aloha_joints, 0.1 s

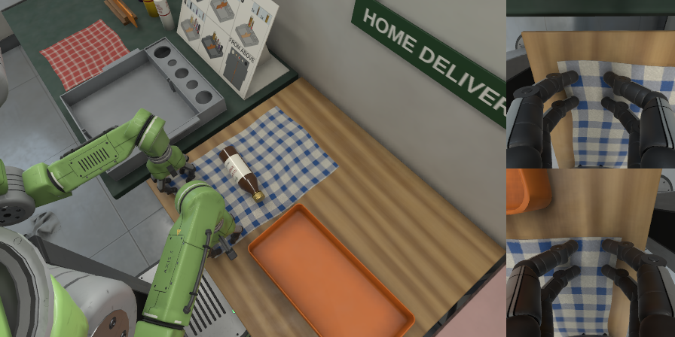R joints -43 -57 67 81 144 111 6, 247 -43 16, 0 0 -100, -100 -2 0, 27, tips 18 -22 146, 18 21 147, -18 22 147, -18 -22 147. L joints -7 -46 26 118 139 120 -33, 240 177 16, 0 0 -100, 100 1 0, 29, tips 18 22 147, 18 -23 147, -18 -23 147, -18 22 147. Torso joints 765. Base. Camera 241 -309 840, 20 42 -89, 82 -57 -8
[-0.126, -0.805, 0.447, 2.055, 2.428, 2.095, -0.576, 0.23, 0.018, 0.022, 0.147, 0.018, -0.023, 0.147, -0.018, -0.023, 0.147, -0.018, 0.022, 0.147, -0.744, -0.995, 1.167, 1.409, 2.519, 1.930, 0.097, 0.22, 0.018, -0.022, 0.146, 0.018, 0.021, 0.147, -0.018, 0.022, 0.147, -0.018, -0.022, 0.147, 0.765, 0.000, 0.000, 0.000]

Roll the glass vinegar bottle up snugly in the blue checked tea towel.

[-0.127, -0.803, 0.440, 2.051, 2.434, 2.085, -0.570, 0.25, 0.018, 0.022, 0.147, 0.018, -0.025, 0.148, -0.018, -0.026, 0.148, -0.018, 0.022, 0.146, -0.748, -0.995, 1.158, 1.411, 2.526, 1.918, 0.106, 0.22, 0.018, -0.022, 0.146, 0.018, 0.022, 0.147, -0.018, 0.022, 0.147, -0.018, -0.022, 0.147, 0.764, 0.000, 0.000, 0.000]
